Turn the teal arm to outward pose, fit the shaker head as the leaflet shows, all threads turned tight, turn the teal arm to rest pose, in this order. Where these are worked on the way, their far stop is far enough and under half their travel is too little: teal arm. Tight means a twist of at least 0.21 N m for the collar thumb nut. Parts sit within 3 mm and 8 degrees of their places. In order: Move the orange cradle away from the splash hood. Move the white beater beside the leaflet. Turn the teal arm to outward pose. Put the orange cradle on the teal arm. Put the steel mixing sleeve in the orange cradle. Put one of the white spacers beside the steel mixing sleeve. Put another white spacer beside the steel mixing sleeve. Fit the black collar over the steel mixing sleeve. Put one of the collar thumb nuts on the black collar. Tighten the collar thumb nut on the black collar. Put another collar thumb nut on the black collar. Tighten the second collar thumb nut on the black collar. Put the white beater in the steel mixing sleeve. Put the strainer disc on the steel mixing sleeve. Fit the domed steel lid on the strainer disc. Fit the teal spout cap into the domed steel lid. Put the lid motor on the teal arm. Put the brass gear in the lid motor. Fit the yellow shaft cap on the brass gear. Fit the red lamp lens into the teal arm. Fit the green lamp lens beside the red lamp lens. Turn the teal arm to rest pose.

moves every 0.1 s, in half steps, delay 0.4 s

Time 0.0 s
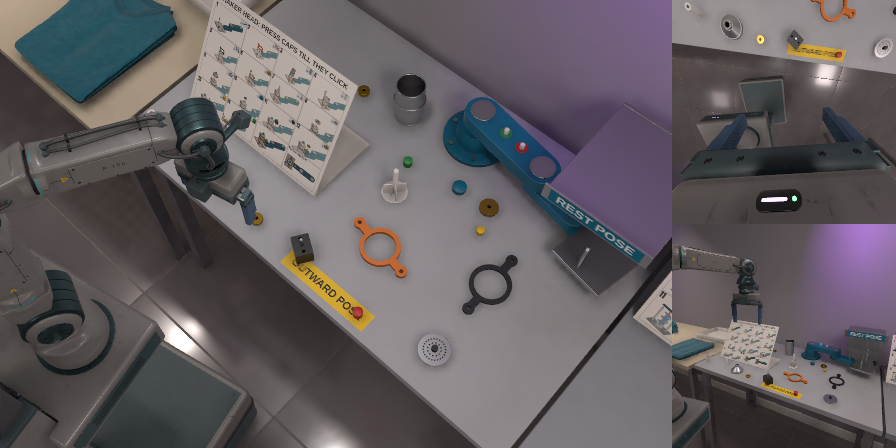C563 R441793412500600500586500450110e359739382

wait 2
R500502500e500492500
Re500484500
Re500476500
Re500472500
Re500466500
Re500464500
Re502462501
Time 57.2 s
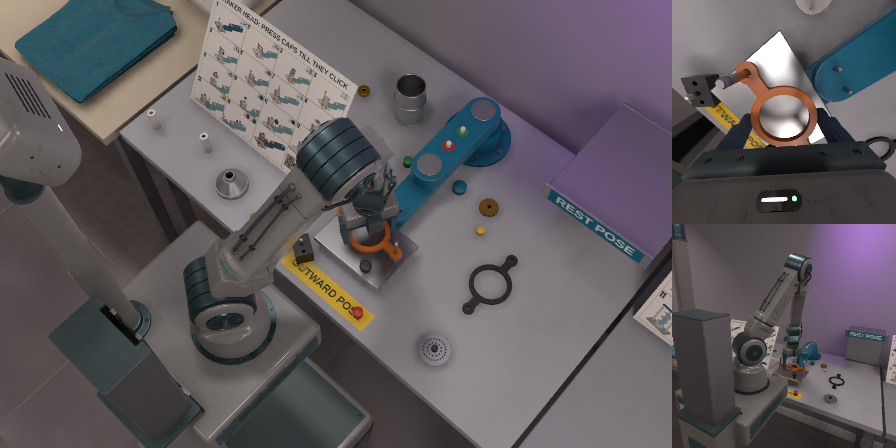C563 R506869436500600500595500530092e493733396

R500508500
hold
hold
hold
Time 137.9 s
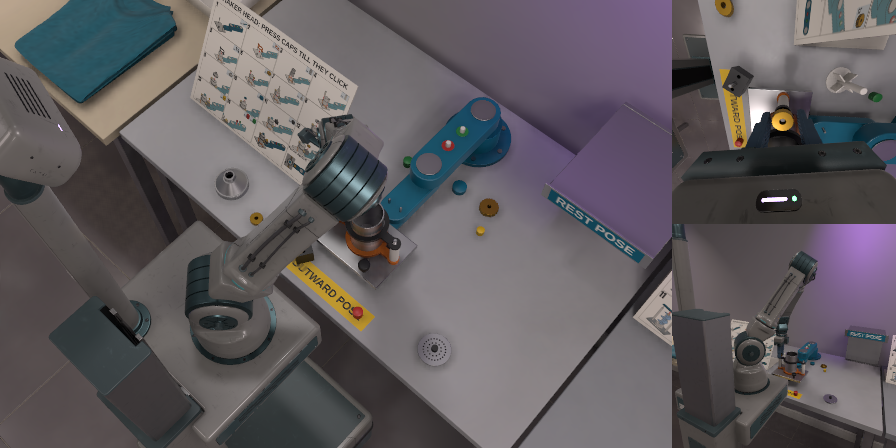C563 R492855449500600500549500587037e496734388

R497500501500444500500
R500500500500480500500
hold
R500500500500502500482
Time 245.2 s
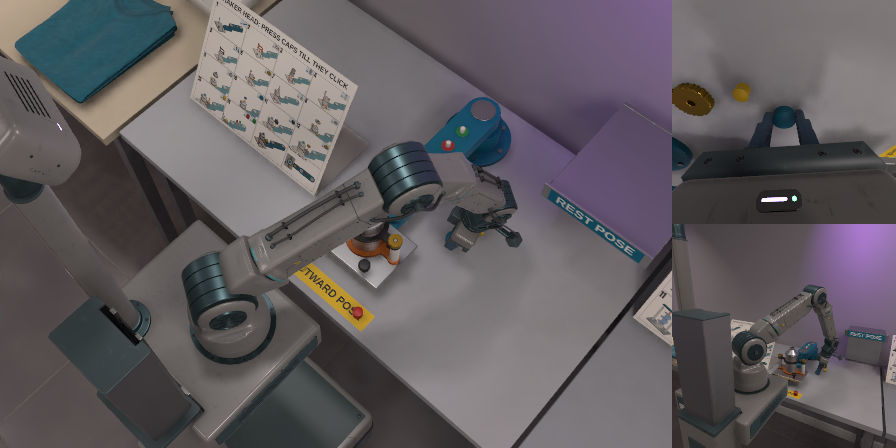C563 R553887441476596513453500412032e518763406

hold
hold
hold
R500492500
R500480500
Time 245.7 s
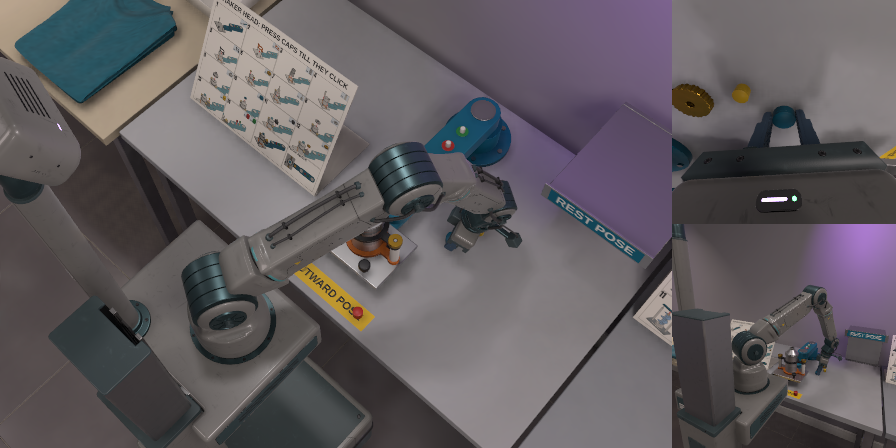C563 R553887441476596513453500412046e519763406

R500470500
R502466501
R499460502e488476490
R499448502
R500452500
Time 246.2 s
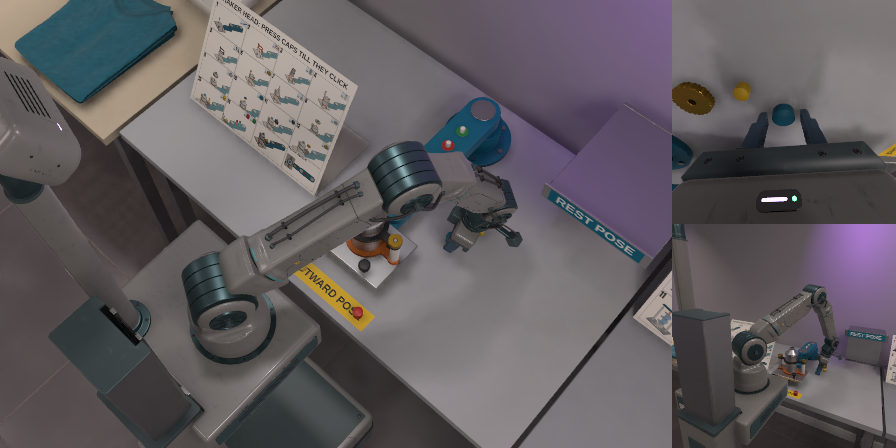C563 R553886441476596513453500412046e518762405

R500472500
R500496500
R501514498
R500518500
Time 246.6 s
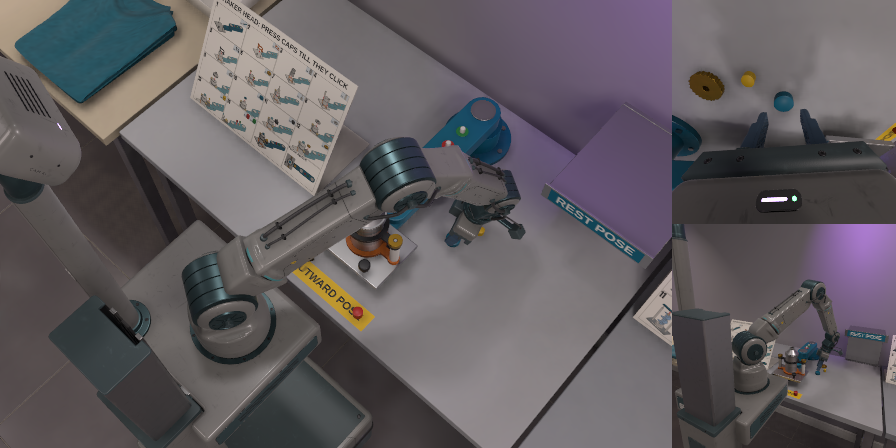C563 R553878441476596513453500412046e515756404

R500510500
hold
hold
B495500500
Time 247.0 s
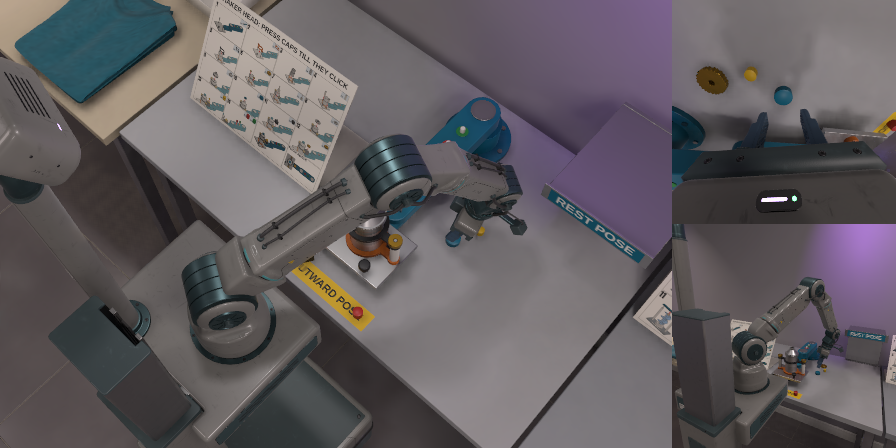C563 R553874441476596513453500412046e514755403

B483500500
B468500499
B459500499
B461500499
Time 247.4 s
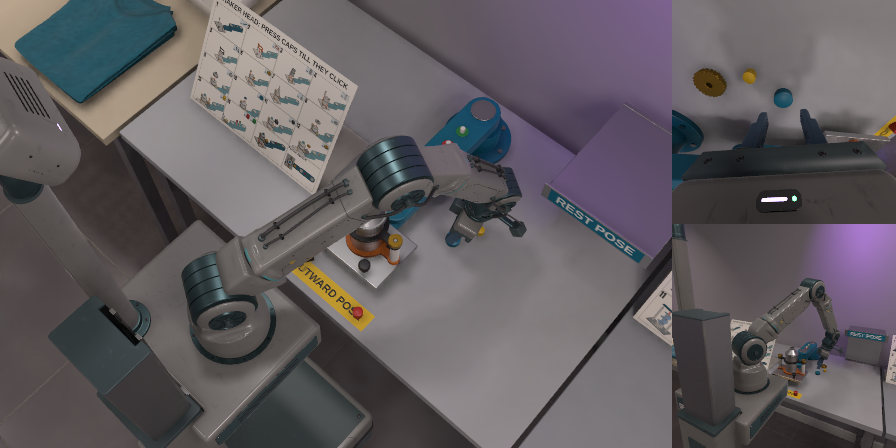C563 R553876441476596513453500412046e514755403

B472500499
hold
hold
hold
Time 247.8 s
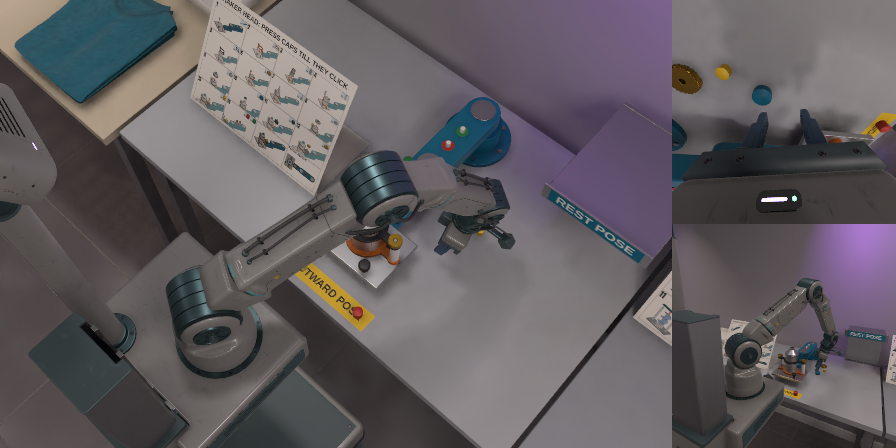C563 R545875433476596513453500411046e506755395

hold
hold
hold
R502486501
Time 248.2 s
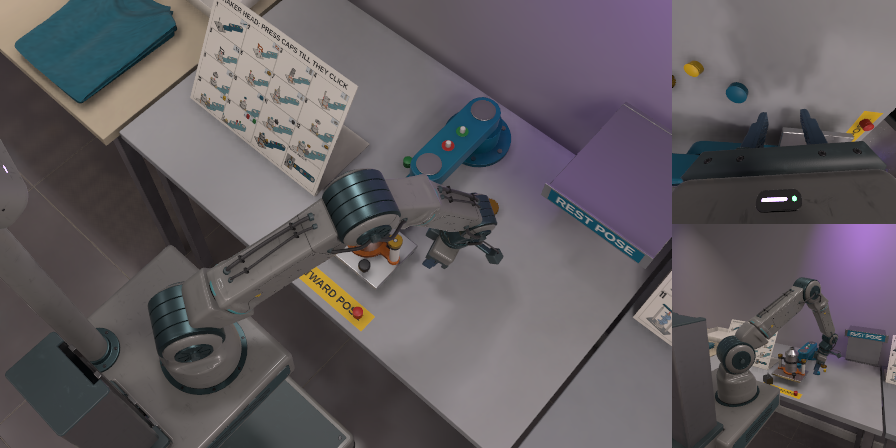C563 R540876427476596513453500412046e502755389

R504472505499496497500
R512466515495488492500
R523470524494482487506
R529482533492478483500
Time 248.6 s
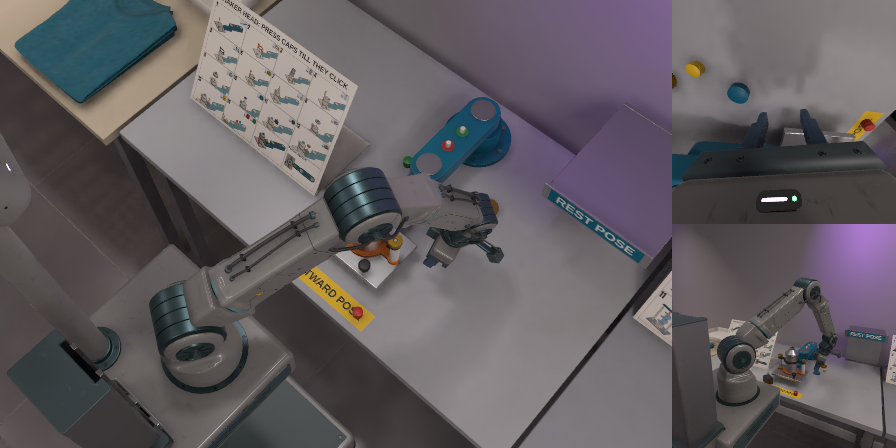C563 R540876427476596513453500412046e502755390

R532496535493474481500
R534504536493474481500
R532510535493476481500
R528522527495478482500
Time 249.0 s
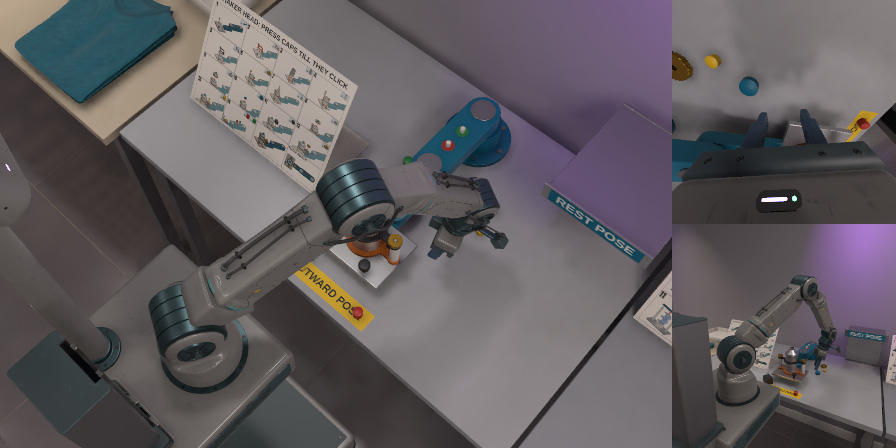C563 R543869430480598509460500408052e499753392

R522534521497482486500
R513536513500490493500
R506526506
R500512500
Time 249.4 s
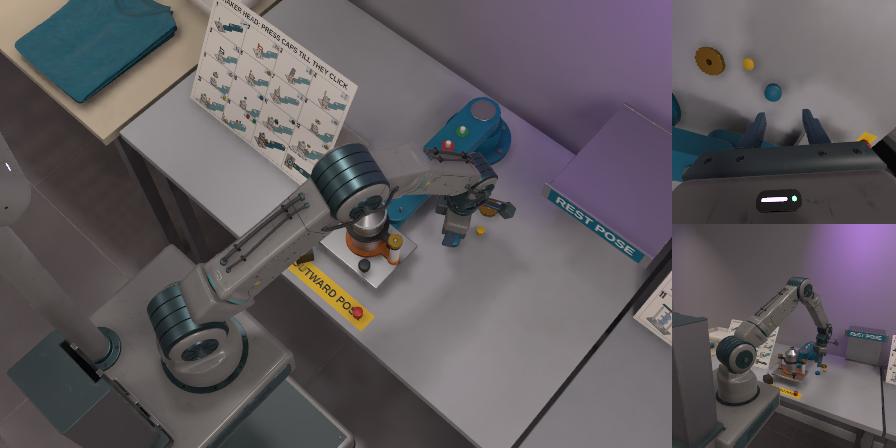C563 R550870438493600501478500402052e497755400

hold
R500500500
hold
R500502500
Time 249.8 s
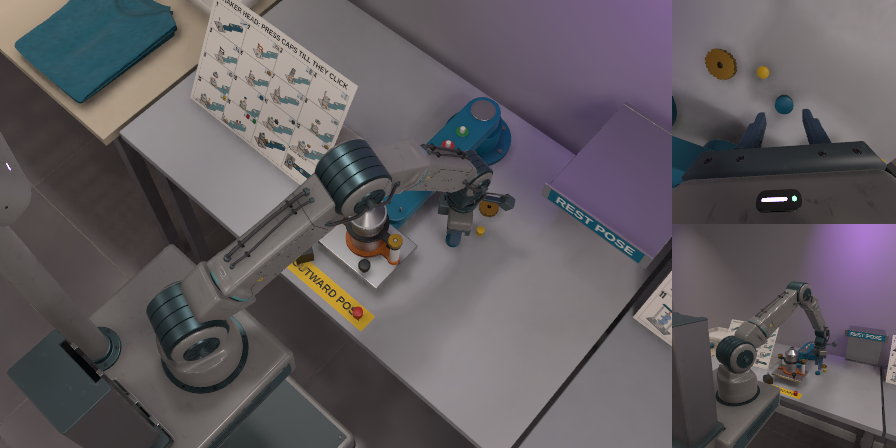C563 R553876441499600500486500401052e498760404

R501514498
R500528500499500497500
R500540500
R500546500
R501538498
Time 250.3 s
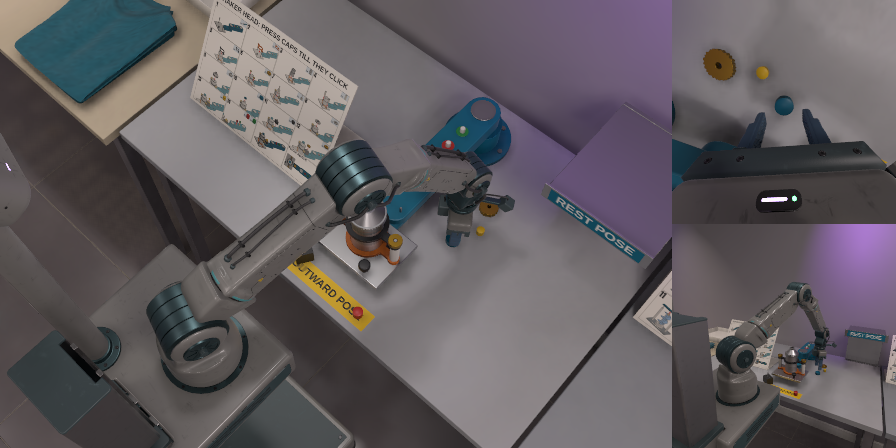C563 R553877441499600500486500401052e499760404

R501524498
R500510500
hold
hold
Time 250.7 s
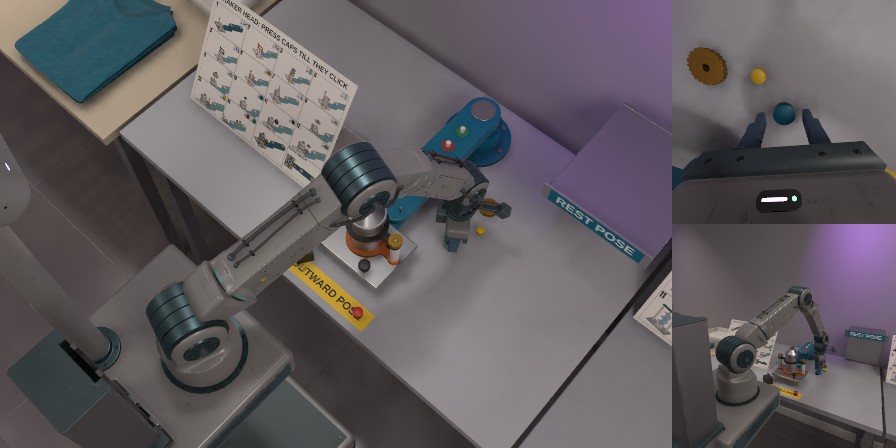C563 R553886441500600500486500401052e501764406

R500500500500500500460
R500500500500500500460
R500500500500500500460
R500500500500500500490
R500500500500500500490
